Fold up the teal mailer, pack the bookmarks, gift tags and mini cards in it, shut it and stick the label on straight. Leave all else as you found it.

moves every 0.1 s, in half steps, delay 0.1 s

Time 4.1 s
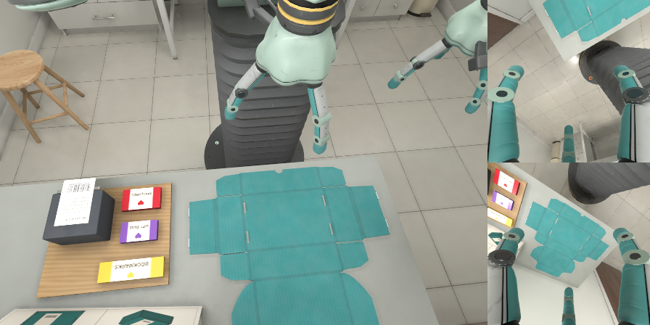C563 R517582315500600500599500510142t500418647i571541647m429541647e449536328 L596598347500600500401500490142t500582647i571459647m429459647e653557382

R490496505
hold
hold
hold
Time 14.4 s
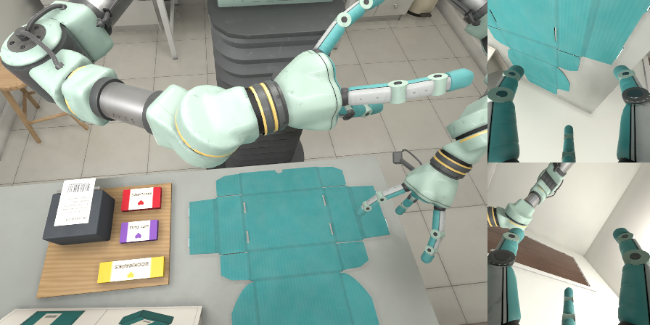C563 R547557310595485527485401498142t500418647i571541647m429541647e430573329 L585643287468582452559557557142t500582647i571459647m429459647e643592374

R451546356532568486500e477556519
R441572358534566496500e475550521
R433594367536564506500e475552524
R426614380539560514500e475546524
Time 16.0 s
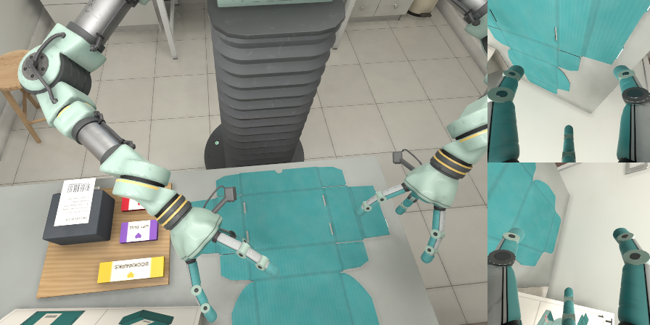C563 R501630260571544445486432428142t500418647i571541647m429541647e412595345 L584643287468582452559557557142t500582647i571459647m429459647e643592374

R465532544545500495500
R471520544541498494500
R475510545538496491500
R478504542534496490500
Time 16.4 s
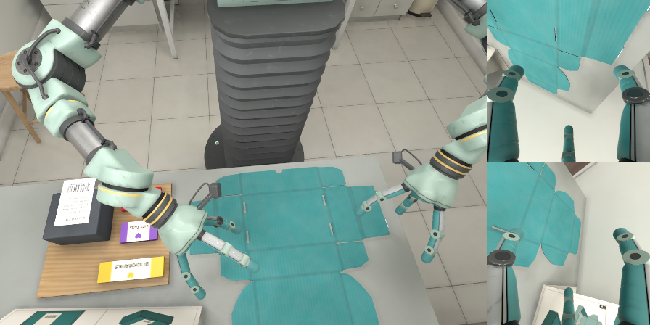C563 R494637268572556458485453413142t500418647i571541647m429541647e408595348 L584643287468582452559557557142t500582647i571459647m429459647e643592374

R482498540532494489500
R484494537529494489500
R487490534526494489500
R489488533524494489500
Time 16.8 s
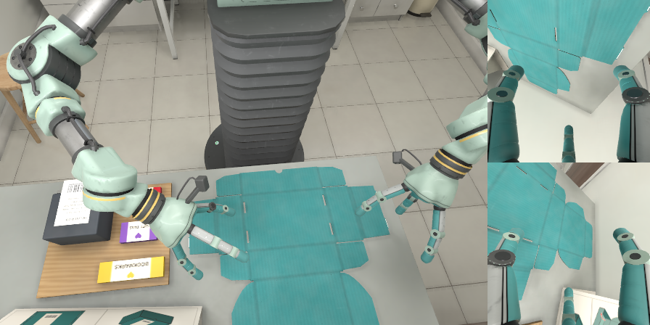C563 R491638275576558471486472405142t500418647i571541647m429541647e406594349 L584643287468582452559557557142t500582647i571459647m429459647e643592374

R491486530521494489500
R492486526517496491500
R492486523514496491500
R495486520511496491500
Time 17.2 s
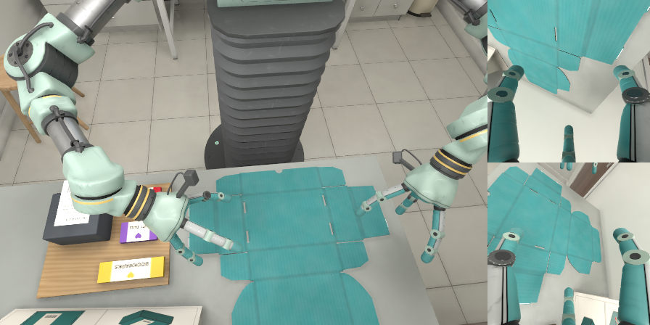C563 R489636280581556481487485402142t500418647i571541647m429541647e404594351 L584643287468582452559557557142t500582647i571459647m429459647e643592374

R496488516508496494500
R496490513507498495500
hold
R499494507
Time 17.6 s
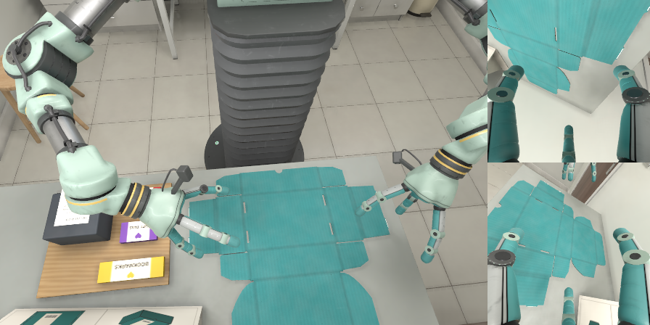C563 R489634283583554486488491401142t500418647i571541647m429541647e404594351 L584643287468582452559557557142t500582647i571459647m429459647e643592374

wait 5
R500496503
hold
R500494506
hold
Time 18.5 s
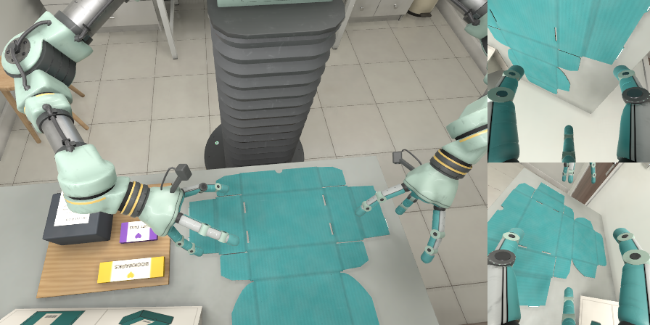C563 R489634283584553486488493401142t500418647i571541647m429541647e403594352 L584643287468582452559557557142t500582647i571459647m429459647e643592374

hold
R500498503
hold
Lt500499501i499500500m501500500
Lt500479508i493503504m507504504
Lt500446510i473513510m526516510
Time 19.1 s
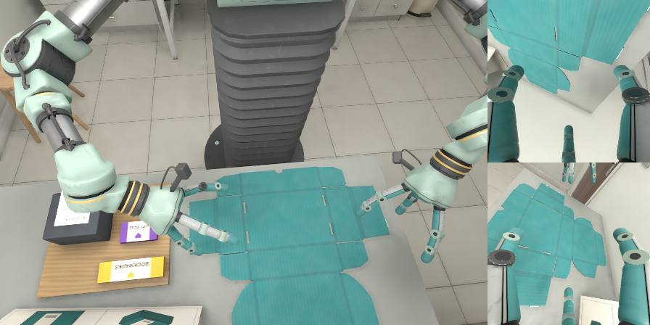C563 R489634283584553486488493401142t500418647i571541647m429541647e403594352 L584643287468582452559557557142t500582647i571459647m429459647e643592374

Lt500418500i453523510m545527510
Lt500407476i452524505m546528505
Li467516501m531518501
hold
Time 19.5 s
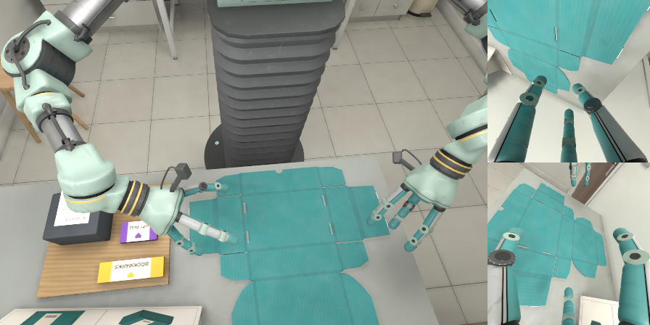C563 R489634283584553486488493401142t500418647i571541647m429541647e403594352 L584643287468582452559557557036t500500651i532477657m466481657e643592374

Lt500491493i494503499m505503499
Lt500503502i494505495m506503496
Lt500513508i494507484m508504483
Lt500526514i497506466m504502464
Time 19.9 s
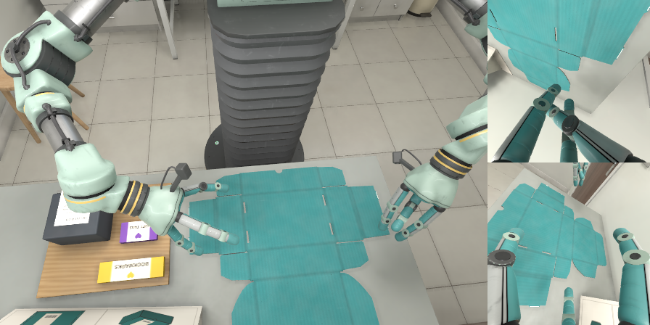C563 R489634283584553486488493401142t500418647i571541647m429541647e403594352 L584643287468582452559557557032t500469632i515487655m482491655e643592374

Lt500524512i506500458m498498458
Lt500519508i507497472m495496472
Lt500516507m498496485
Lt500508502i502498494m497498495
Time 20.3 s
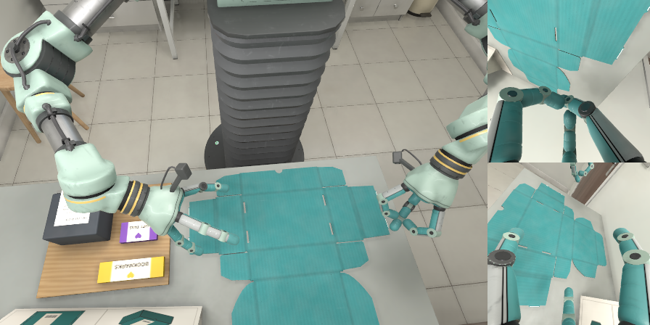C563 R489634283584553486488493401142t500418647i571541647m429541647e403594352 L584643287468582452559557557010t500493645i514492615m486493614e643592374

Lm498499497
R501498501t500501500i499500500m501500500 L499502501t500502501i501500497m499499497
R503506500t500507502i491495503m509495503 L497520497
R503516497t500504500i497498500m503498500 L497540492
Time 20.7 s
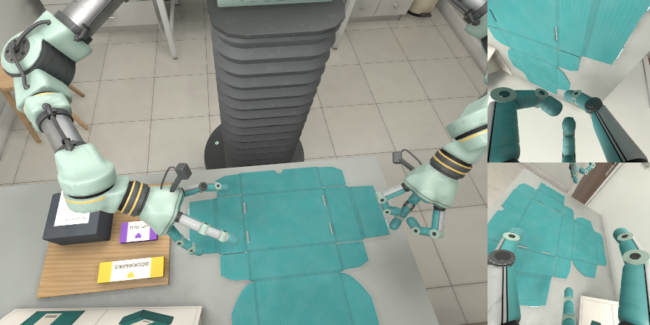C563 R489634283584553486488493401142t500418647i571541647m429541647e403594352 L584643287468582452559557557009t500500647i516491609m484491609e643592374

R503524497t500507502i492495503m508495503 L497554489
R501526496t500516503i479488504m521488504 L498560487
R503524497t500502499i499499498m501499498 L497560489
R503524497 L497560489
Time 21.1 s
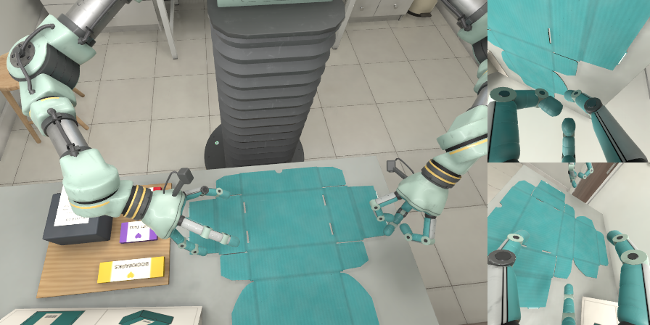C563 R489637283584553486488493401124t500428649i560535650m440535650e405596351 L584652285468582453559556557009t500500647i516491609m484490608e641596373

R504524498t500495497i508505496m492505496 L495560487
R504526496t500504500i495497500m505497500 L497556489
R503526494t500520502i475486502m525486502 L498538493
R504526496t500505499i497498499m503498499
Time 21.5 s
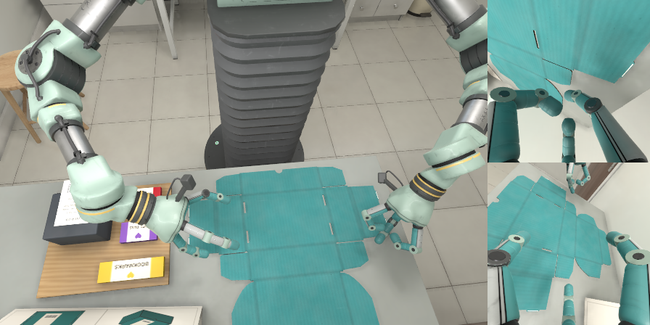C563 R489642282584553486489493401125t500429647i561535647m439535647e407598351 L583662283468582453559556557009t500500647i516491609m484490608e637602371

R503524497t500502499i499500499m501500499
R503524497t500507499i494496499m506496499
R503524497500500500500t500500499i503502499m497502499
R503526497t500503500i494496499m506496499
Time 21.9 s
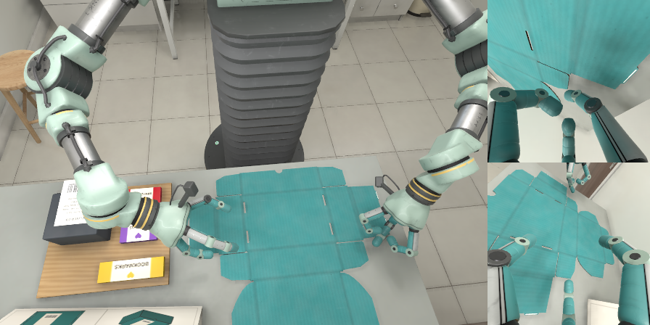C563 R490647280584553486488493401103t500438647i551529648m449529648e409601350 L583665282468582452559557557009t500500647i516491609m484490608e636603371

R504526496t500497500i505503499m495503499
R504526496t500501500i501500499m499500499
R504524496t500502500i502501500m498501500
R503522497
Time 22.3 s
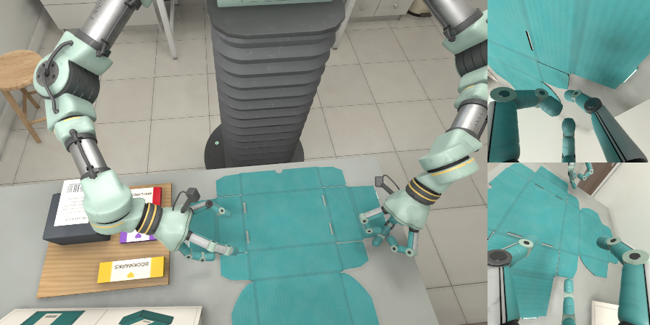C563 R490652279584553487489493401101t500440647i550529647m450529647e412604350 L583665282468582452559557557009t500500647i516491609m484490608e636603371

R501514499
hold
hold
hold
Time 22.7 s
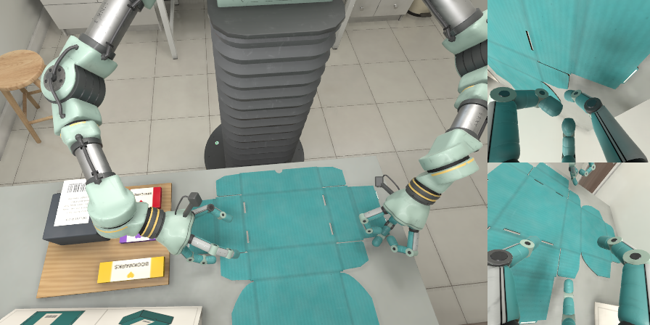C563 R491655279584553487489493401099t500442647i550529647m450529647e414606349 L583665282468582452559557557009t500500647i516491609m484490608e636603371

hold
hold
hold
L501498501
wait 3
R500512503 L497510503
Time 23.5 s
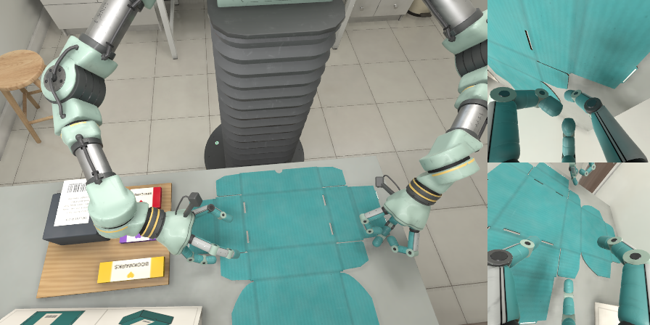C563 R491655279584553487489493401099t500442647i550529647m450529647e414606349 L583665282468582452559557557009t500500647i516491609m484490608e636603371

R499526504 L496524504
R502536507 L493536505
R503536508 L493536507
R508524521e504512504 L488526519
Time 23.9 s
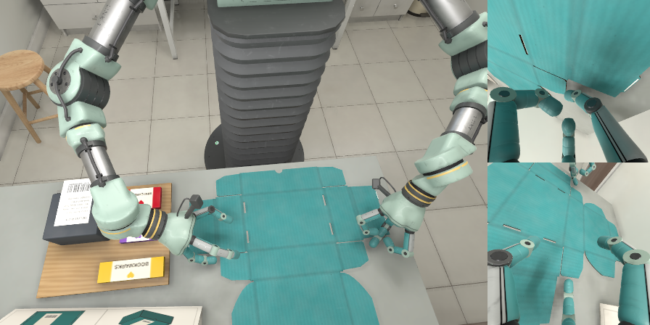C563 R491660279584553487489493401099t500442647i550529647m450529647e415608350 L583669282468582452559557557009t500500647i516491609m484490608e635605371

R510512534e490504510 L486512530
R513502550 L493502548
R518500560 L505502559
R521500566m498498500 L512500566
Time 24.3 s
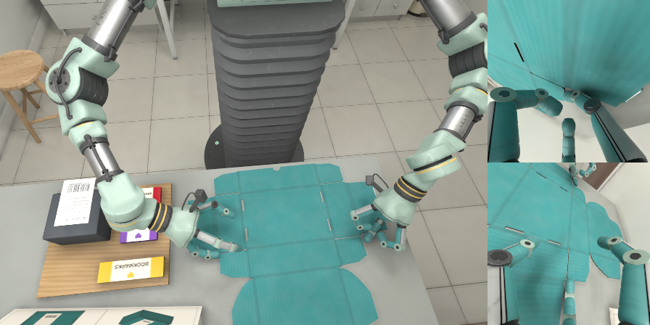C563 R492662284583553486488492401099t500442647i550529647m451531647e413609352 L581671287468582452559557557010t500498646i516491609m484490608e635607373

R522500567m498497500 L517500567t500502501
R521498569m497497500 L518500569t500503501
R521498566 L518500563
R515500549m497496500 L513500548
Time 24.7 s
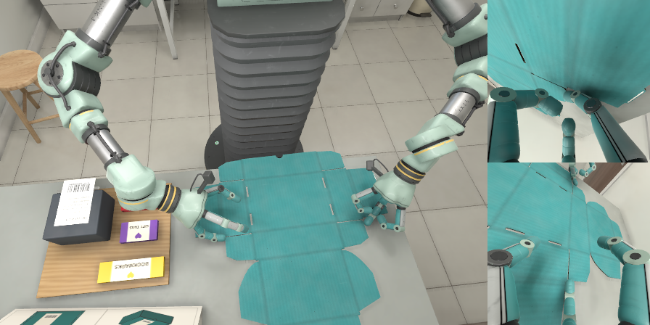C563 R496662295583554486488492401099t500442647i550529647m451531647e408609357 L584671298468582452559557557010t500498646i516491609m484490608e641606381

Lt500503501
R503500511 Lt500503501
hold
Rm497497500 Lt500504502
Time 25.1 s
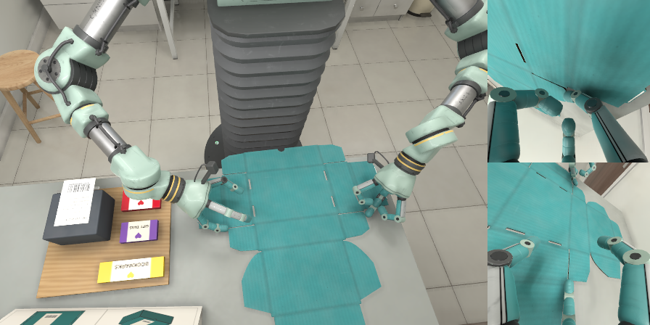C563 R497662299583553486488492401099t500442647i550529647m451529647e405608359 L585671302468582452559557557010t500499646i516491609m484490608e644605386

hold
R499492499m496497500 L500490506
R494476489 L500472511t500504502
R492468468504500496500 L488462530503494503500
R495470446508502488500m499501500 L467464554509484508500t500499500
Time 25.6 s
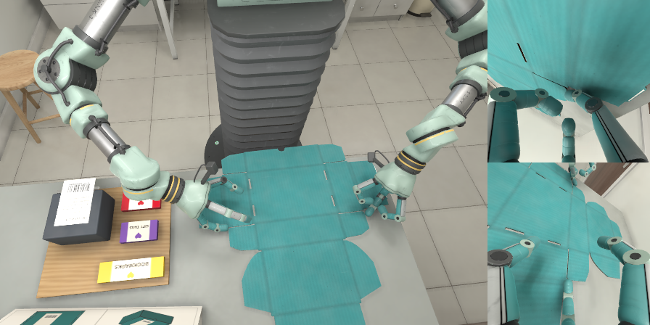C563 R497661298583553486489492401100t500442647i550529647m448527647e405608359 L585670303468582453559556557010t500502647i516491609m484490608e645605386

R502480431512502484500m502502500 L446476578516474512500t500498499
R506488426515502481500 L434482592520468516500
R507490422516504480500m502502500 L431486595520466516500
R507490422516504480500m501501500e589524451 L433486596520466516500t500499500
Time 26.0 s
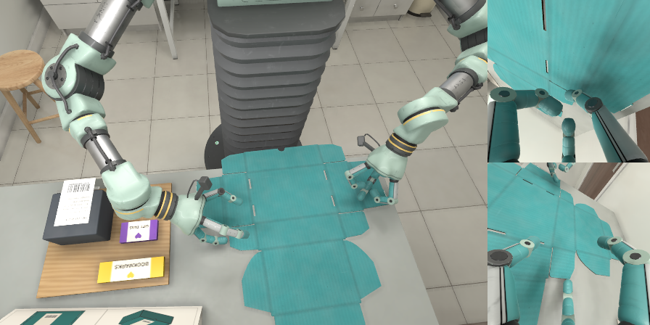C563 R497657288587548489488499401100t500442647i550529647m449528647e412610354 L578666314469584455548555568010t500501647i516491609m484490608e647605389

R507490422515504481500e601524449 L433488593520468516500
R506492426515504481500e614518445 L435490590520468516500
R508498439514504485500e614506448 L434494589520468516500
R509508464e589502463 L434502589520466516500
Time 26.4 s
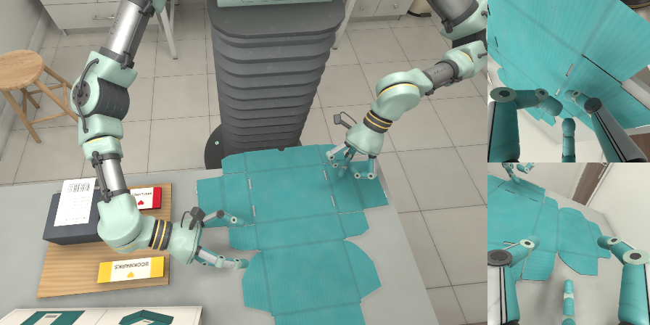C563 R498656274592538491486510401100t500442647i550529647m449529647e427613345 L567664330469586459529550582009t500500647i516491609m484490608e645609391

R508512488504502496500e556504478 L430510590520466516500
R504510501 L428518592520466516500
L435522582517470513500
L458526554513480509500
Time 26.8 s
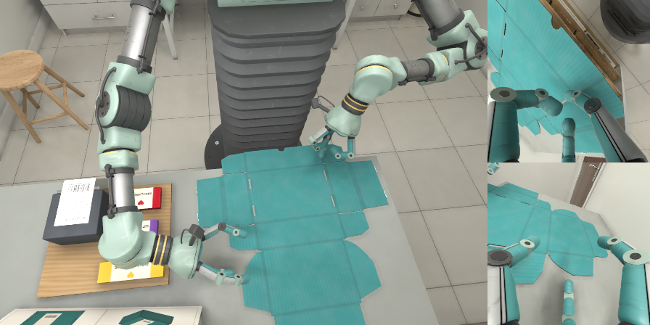C563 R499658269594534492486515402100t500442647i550529647m449529647e438614341 L556666345469588463507541591009t500500647i516491609m484490608e639618392

L481530526
L496534510
R504496504500500497500 L499530504
R514494508497500489500
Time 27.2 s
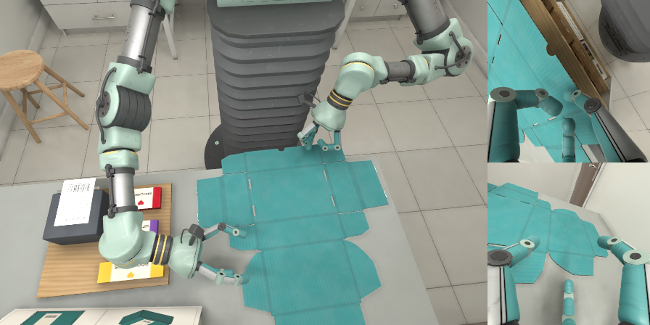C563 R499658269594534491486515402100t500442647i550529647m449529647e438614341 L551671351468588465497536593010t500499646i516491609m484490608e635624395

R527492512494500480500e537522501 Lt500503501
R534492513492498473500e553524505 L501504501t500504502
R543490515491498475500e553528505
R557488520491498483500e542534514 L501502501t500505503
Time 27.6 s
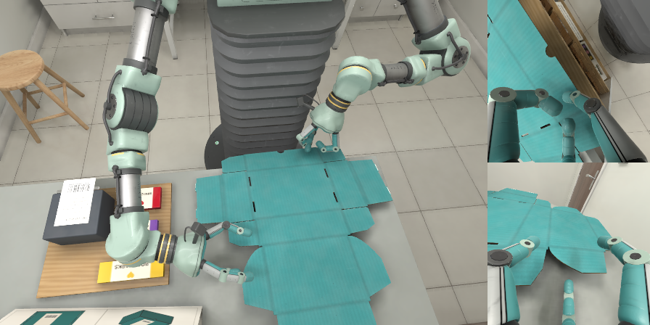C563 R503657270596525491487513402100t500442647i550529647m449529647e442617342 L551673352468588465497536593011t500497645i516491609m484490608e635625396

R572484523490498493500e531538523
R580482522489498498500e525536523 Lt500506503
R572484520489498500500e522526518 L500490497t500506503
R547488514 L499462486t500507504
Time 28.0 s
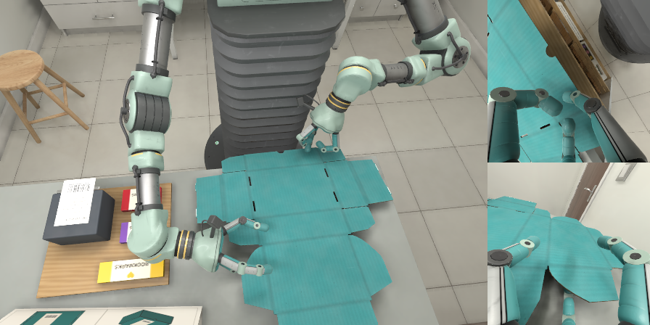C563 R513655273598518491490508401100t500442647i550529647m449529647e447624345 L551673352468588465497536593011t500498645i516491609m484490608e635625396

R523492508497500500500 L496444472494498500500
L490450455483490503500
L485470445471482508500t500498499e484516499
L484486441464478510500t500496498
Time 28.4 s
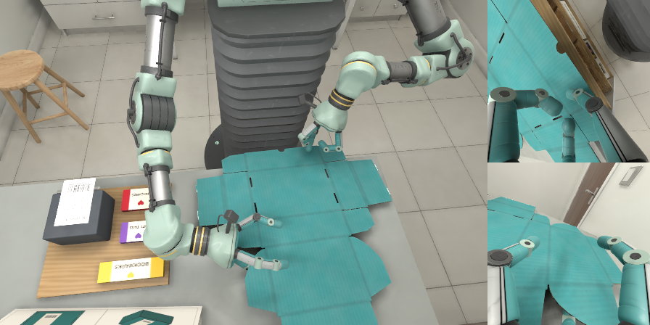C563 R520654274598517491490505401100t500442647i550529647m449529647e449626347 L550666347468587462496539592012t500504649i516491609m484490608e634624392

L485492440459476511500
Rm501500500 L485494440459476511500
L484502441459474511500
L484520447459474511500
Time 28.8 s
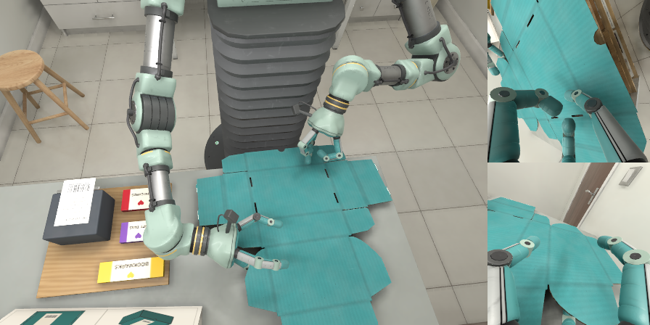C563 R520654274598517491490505401100t500442647i550529647m449529647e449626347 L548665336470574440481556580009t500500647i516491609m484490608e630630396

L486538460464478510500
L491546478476486505500e470530532
L495542493487494502500e484516518
L499528501e495504506
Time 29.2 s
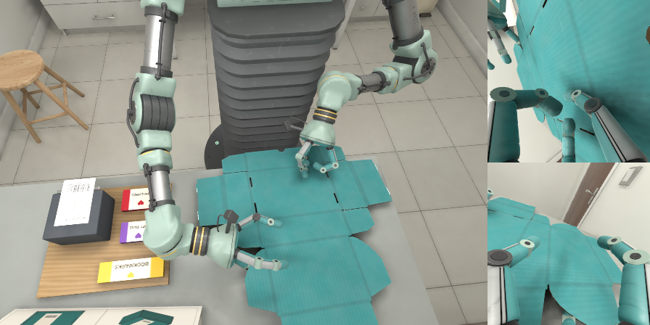C563 R520654274598517491490505401100t500442647i550529647m449529647e449626347 L545669328475559423468570564010t500499646i516491609m484490608e623638403

Rm502499500 Le497502500
Rm502498500 Lt500506503
hold
Lt500509505
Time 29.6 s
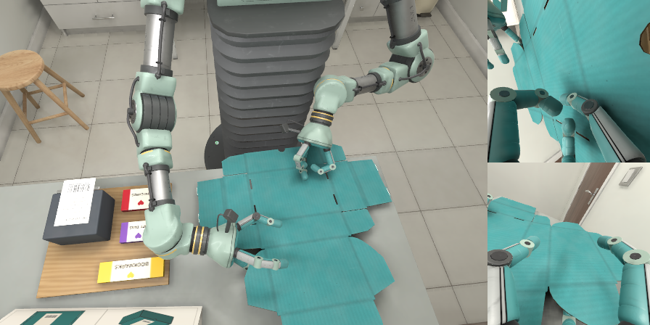C563 R520654275598517491490505401100t500442647i550529647m449530646e449626347 L544671328475557422467571562015t500491642i516491609m484490608e623638404

R500496503 Lt500510505
R498482514492494500500m503498500 Lt500511506
R494466530480488501500 Lt500512506
R492450541472484501500 Lt500514507
R489446547469482501500m503497501 Lt500515508
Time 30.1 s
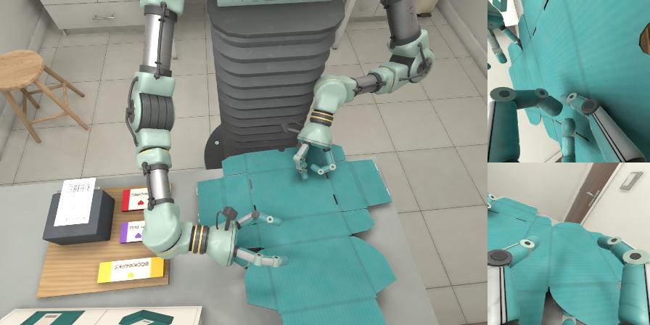C563 R519652276598517493493501400100t500442647i550529647m449530646e447626348 L544671328475557422467571562015t500491642i516491609m484490608e623638404

R489450556465484503500 Lt500516508
R490458564460486502500m504495501 Lt500518508
R489466571456490500500 Lt500519509
R490472575455490499500m506494501 Lt500520509
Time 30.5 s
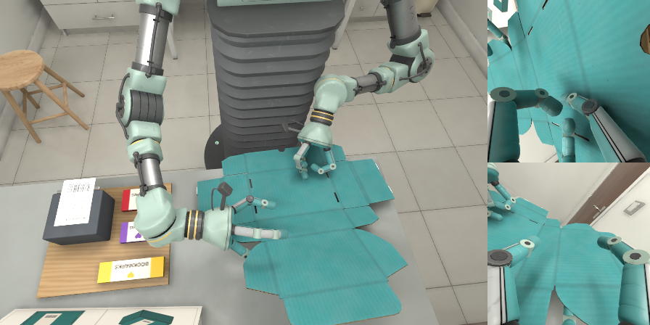C563 R518644285598518499502480402102t500442647i550529647m448532647e440629353 L545670328475557422467571562014t500492642i516491609m484490608e623638404

R489480580455490499500m506493500 Lt500521509
R488490581453490500500m506493500 Lt500522509
R488498581453492500500 Lt500523509
R488502581455492499500m507495500 Lt500524509
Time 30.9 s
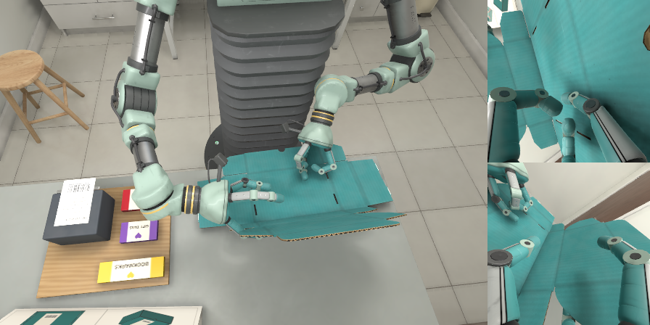C563 R516640298598518499508455411100t500442647i550529647m448529646e432634363 L545670328475557422467571562012t500495644i516491609m484490608e623638404

R487510575455492499500m507497500 Lt500524509
R489516571457492499500
R488524566459492500500m507498501 Lt500523509
R490526561459492500500m507499501 Lt500523509
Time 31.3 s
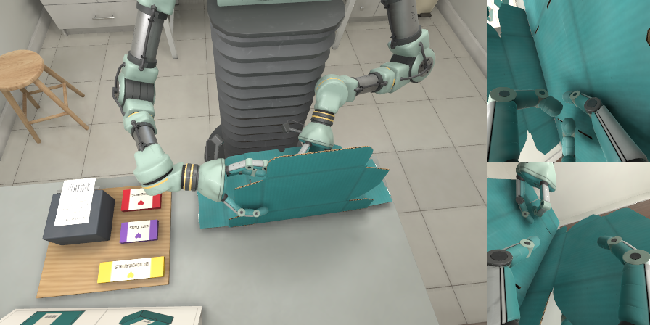C563 R514642311598517499511433427100t500442647i550529647m449527646e428640375 L545670327475557422467571562011t500497645i516491609m484490608e623638404

R491530557462492500500 Lt500523509
R493532548463492501500 Lt500523508
R493536543465492500500m504500500 Lt500523508
R493538540465494500500m503500500 Lt500523508
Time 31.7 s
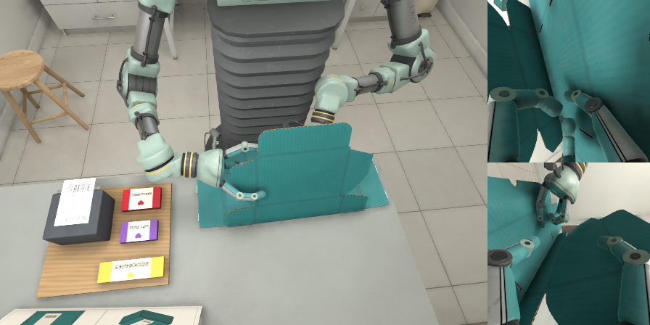C563 R512647320599517499514418444097t500442647i550529647m453527647e428644385 L545670328475557422467571562009t500500646i516491609m484490608e623638403

R492544541462492500500m502500500
R492550541459492500500m501500500 Lt500523508
R493544534466494501500m500499500
R495532523479496499500m500499500
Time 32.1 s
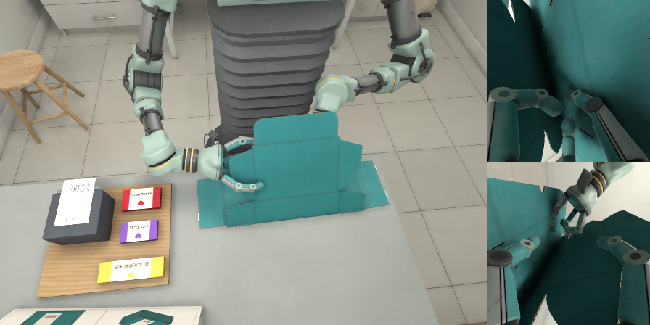C563 R510654327598517500516408465098t500442647i550529647m453529647e429647393 L545670327475557422467571562009t500500647i516491609m484490608e623638403

R498516511m500499500
R499506504
R502492486504500501500m501498500
R503474465511502500500t500498499m502497500e504494466
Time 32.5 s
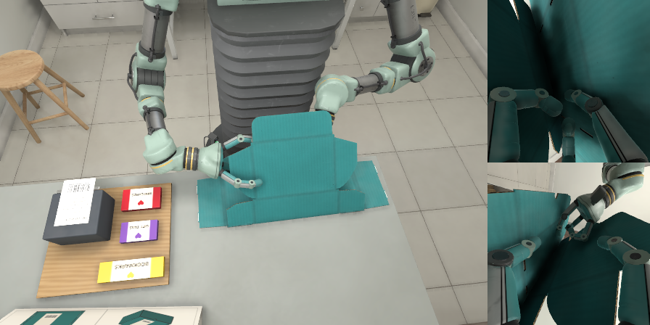C563 R510658330598517500517405474099t500444647i550529647m450530647e431648396 L545670327475557422467571562010t500501647i516491609m484490608e623638403

R503470462513504498500t500497499 Lt500522507
R502476474t500499500
Rm500498500
Lt500521507
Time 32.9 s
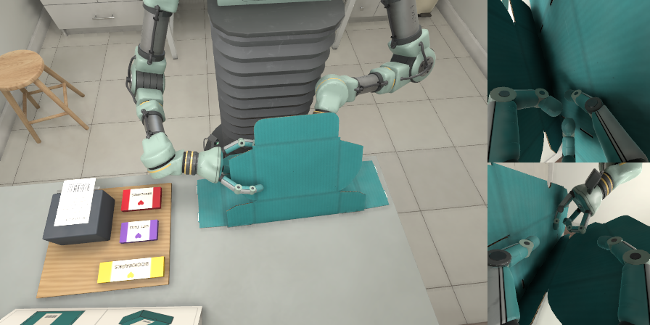C563 R510654325598517499516406469099t500441647i550529647m451529647e431647392 L545670327475557422467571562009t500501647i516491609m484490608e623638403

Rm499498500
hold
Lt500520507
Rm499499500
R499500499 Lt500519506
Rm499500500
hold
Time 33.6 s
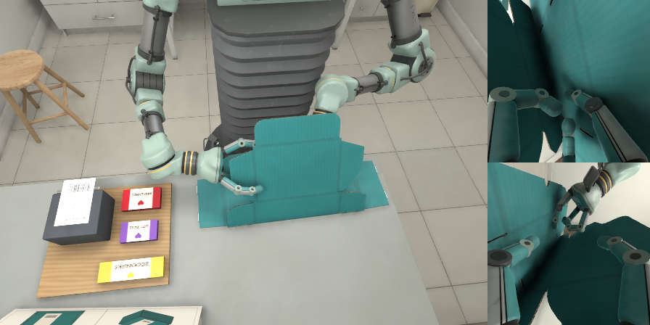C563 R510654324599517499516407468100t500441647i550529647m450528647e431647391 L545670327475557422467571562009t500500647i516491609m484490608e623638403

R500500500 Lt500519507
Lt500518507
L500520503
hold
R501492493503500500500m501500500
R503476473510500501500 Lt500517506
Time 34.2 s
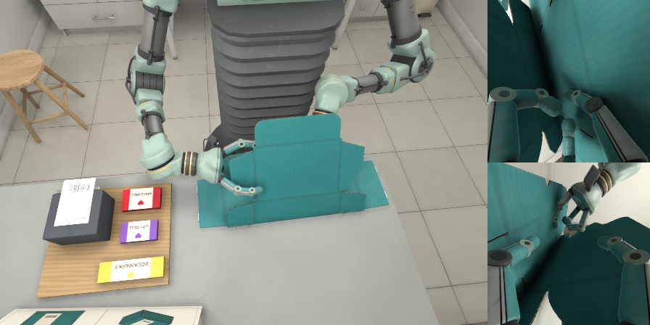C563 R510654324599517499516406468100t500441647i550529647m449529647e431647391 L545670327475557422467571562009t500499646i516491609m484490608e623638403

R504462443516502501500
R508458406520504499500
R503468382521504501500t500501500i499500500m502499500 Lt500516506
R492488373518504501500t500507500i492495500m509495500
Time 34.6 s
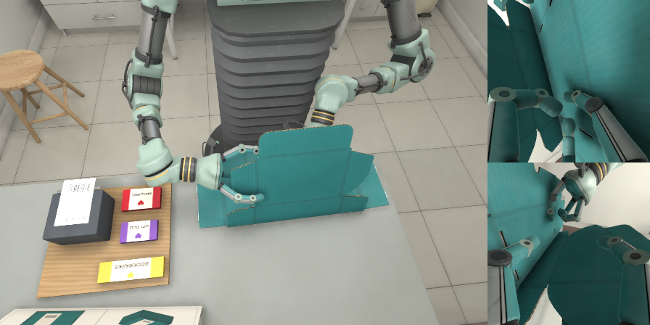C563 R510649316598517500516409461100t500441647i550529647m450529647e431644383 L545670328475557422467571562010t500499645i516491609m484490608e623638403

R474504384513502504500t500508500i490495500m510494500 Lt500516507
R459510415505502513500t500509500i490494500m511494500 Lt500515507
R447506443498500523500t500509499i490494499m510494499
R442504463495500528500t500510498i490494498m510494498
